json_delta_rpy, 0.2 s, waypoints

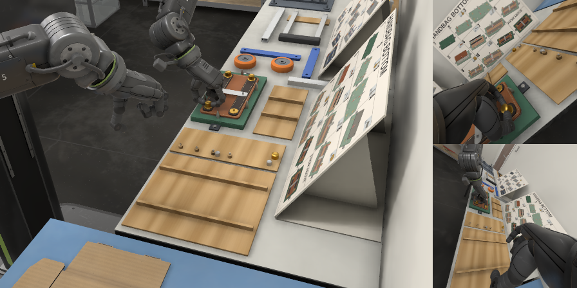R 457 -206 205, 0 1 -100, 57 82 1, 39, tips 13 4 97, 13 74 98, 5 37 63, -8 34 55, -18 33 50. L 449 135 25, 0 0 -100, -100 1 0, 5, tips 15 -26 90, 15 -50 92, 6 -37 53, -9 -35 47, -18 -35 42. Base. Camera 794 -787 663, -27 75 -61, 95 32 -2

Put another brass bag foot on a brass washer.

{"right": {"position": {"x": -0.1, "y": 0.0, "z": 0.0}, "grip": 0.49, "thumb": {"thumb_x": 0.3, "thumb_y": -0.7, "thumb_z": -0.4}, "index": {"index_x": 0.6, "index_y": -0.1, "index_z": -0.1}, "middle": {"middle_x": 0.0, "middle_y": 0.0, "middle_z": 0.1}, "ring": {"ring_x": -0.1, "ring_y": 0.2, "ring_z": -0.2}, "little": {"little_x": 0.2, "little_y": 0.1, "little_z": -0.3}}, "left": {"position": {"x": -0.1, "y": 0.1, "z": 0.0}, "grip": 0.00, "thumb": {"thumb_x": 0.0, "thumb_y": -2.0, "thumb_z": -0.5}, "index": {"index_x": 0.0, "index_y": 2.0, "index_z": -1.0}, "middle": {"middle_x": 0.0, "middle_y": 0.4, "middle_z": 0.3}, "ring": {"ring_x": -0.3, "ring_y": 0.7, "ring_z": 0.8}, "little": {"little_x": 0.3, "little_y": 0.0, "little_z": -0.1}}}
